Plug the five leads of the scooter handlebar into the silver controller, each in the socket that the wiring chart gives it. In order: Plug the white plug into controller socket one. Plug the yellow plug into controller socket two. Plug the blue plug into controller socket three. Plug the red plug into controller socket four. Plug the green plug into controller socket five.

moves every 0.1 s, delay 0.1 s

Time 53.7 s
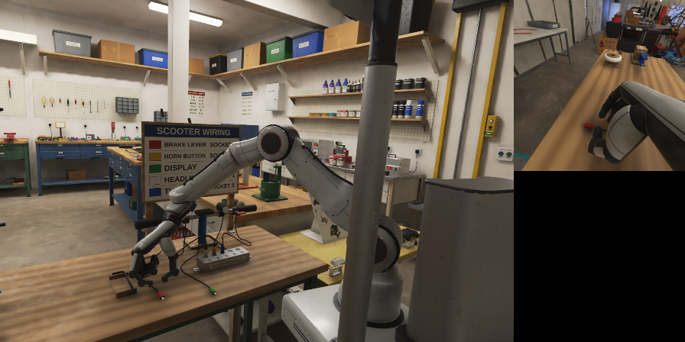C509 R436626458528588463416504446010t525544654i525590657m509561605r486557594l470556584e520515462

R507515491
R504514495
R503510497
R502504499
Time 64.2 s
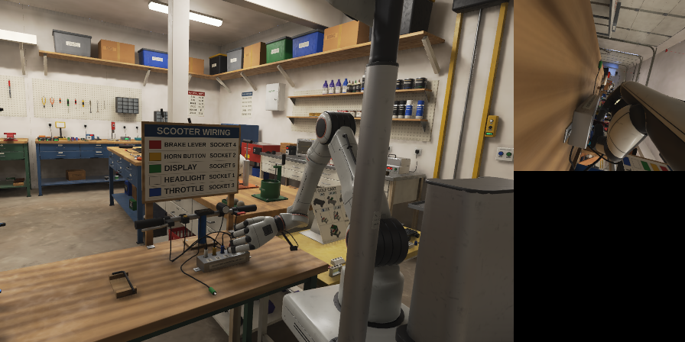C509 R483620522414544526466489407000t523551655i527580657m509564589r486561580l468559572e564503484

R502499499t501494500i500507500m500499502r500499502l500499502
R506498497t501494500i499508500m500499508r500500505
R510496495m500499508r500497508l501497507
R514492492499500498500m500500509r500499504l501499504
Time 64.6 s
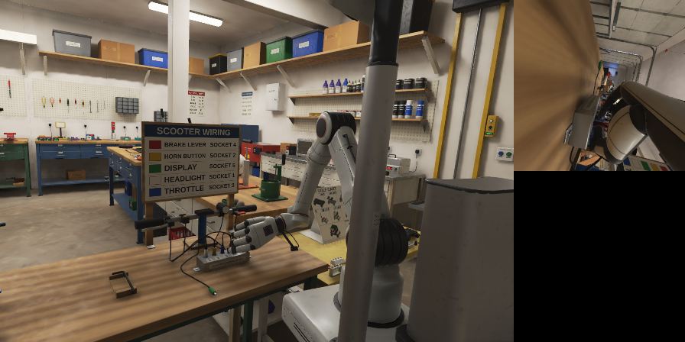C509 R484620521414544526466489407008t524546655i526587657m509563592r486561582l468558574e564503484

R516490490497501496500m499499508r500496506l501498508
R514490488494503492500m499499507r500498507l501499506
R510490487491505488500
R505489486489505486500m500500502l501500502
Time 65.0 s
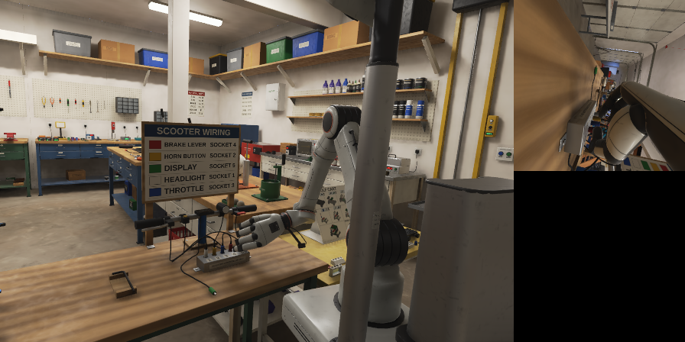C509 R490617517418550526463487408011t524543655i525590657m509562603r486557591l469555583e568497478

R502490484489504486500
R500490484490504486500
R498491483490505486500
R495492482489505487500
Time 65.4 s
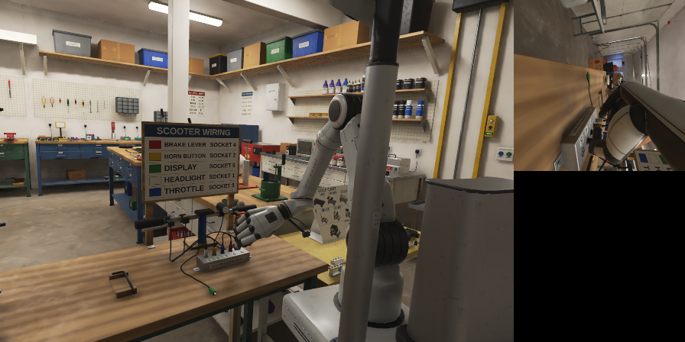C509 R492613511433571523453483414011t524544655i525590657m509562605r486557593l470555584e569490466

R493493480489505487500
R491493479489505487500
R489494478490504487500
R487496478490504487500
